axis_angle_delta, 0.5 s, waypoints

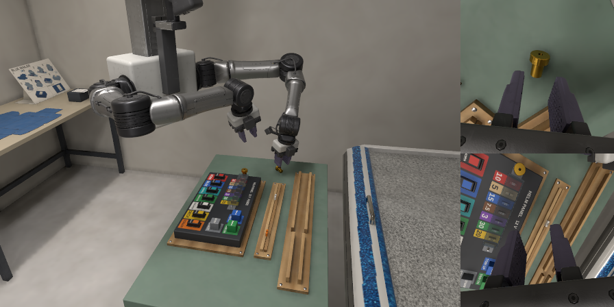R 461 44 248, -9 34 -94, 38 88 29, 30. L 440 280 48, -20 6 -98, 30 95 0, 30. Base. Camera 1184 -758 705, -64 63 -44, 71 70 -2

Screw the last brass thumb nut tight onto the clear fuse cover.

right position: 1.3 1.3 1.2; rotation: -0.05 -0.42 0.91 24.2
left position: 0.0 0.0 0.1; rotation: -0.71 -0.66 0.25 0.1
base: 0.0 0.0 0.0
